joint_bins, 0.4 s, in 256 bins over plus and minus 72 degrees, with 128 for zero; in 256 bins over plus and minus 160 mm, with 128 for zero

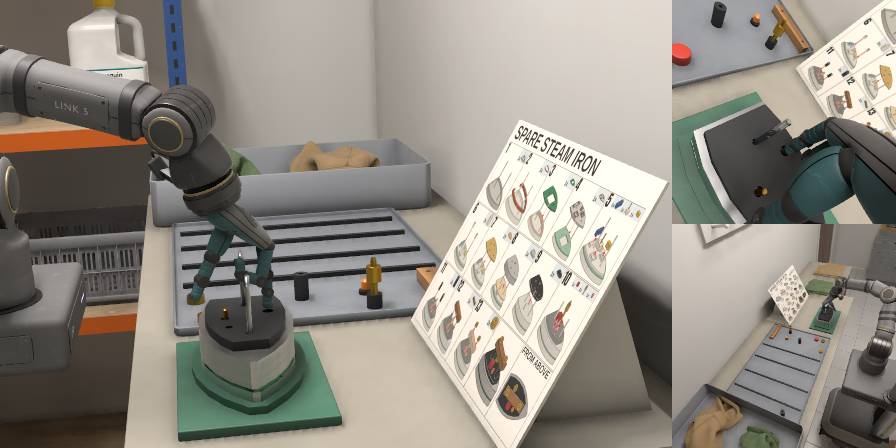R joints 95 46 68 86 -27 62 -44, 393 -311 104, -26 -4 -96, 93 26 -26, 52, tips 13 -4 105, 13 84 105, 6 37 59. Torso joints 464. Base. Camera 355 -1471 467, 13 96 -24, 99 -15 -4

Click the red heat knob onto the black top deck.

128 127 129 127 129 130 128 164 128 128 128 128 128 128 128 128 129 128 128 128 128
